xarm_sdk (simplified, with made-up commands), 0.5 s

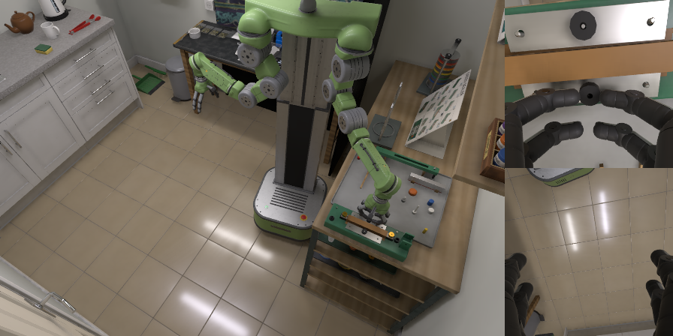R 22 -514 143, 0 0 -100, 95 -31 0, 126, tips 18 -74 147, 18 74 147, -18 74 147, -18 -74 147. L 416 438 67, 0 0 -100, -29 -96 0, 17, tips 19 17 130, 18 -16 131, -18 -13 130, -18 13 130. Base. Camera 1246 241 1341, -57 -24 -79, -34 94 -4
right.set_servo_cartesian([21.5, -514.0, 143.1, 179.9, -0.1, 72.1])
right.set_gripper_position(850)
right.move_thumb(18.4, -73.9, 146.7)
right.move_index(18.4, 73.7, 146.7)
right.move_middle(-18.4, 73.7, 146.7)
right.move_ring(-18.4, -73.7, 146.7)
left.set_servo_cartesian([415.6, 438.2, 66.8, -179.9, -0.2, -16.8])
left.set_gripper_position(117)
left.move_thumb(18.7, 17.1, 130.4)
left.move_index(18.4, -16.3, 130.7)
left.move_middle(-18.4, -12.9, 130.1)
left.move_ring(-18.4, 12.6, 130.0)
base.move(0.0, 0.0, 0.0)

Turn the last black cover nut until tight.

right.set_servo_cartesian([21.6, -514.1, 143.0, 179.9, -0.1, 72.1])
right.move_ring(-18.4, -73.6, 146.7)
left.set_servo_cartesian([415.1, 429.8, 66.8, -180.0, -0.1, 9.7])
left.set_gripper_position(151)
left.move_thumb(18.7, 19.4, 130.3)
left.move_index(18.4, -19.0, 130.8)
left.move_middle(-18.4, -18.2, 130.1)
left.move_ring(-18.4, 18.9, 130.0)
base.move(0.1, -0.1, 0.0)
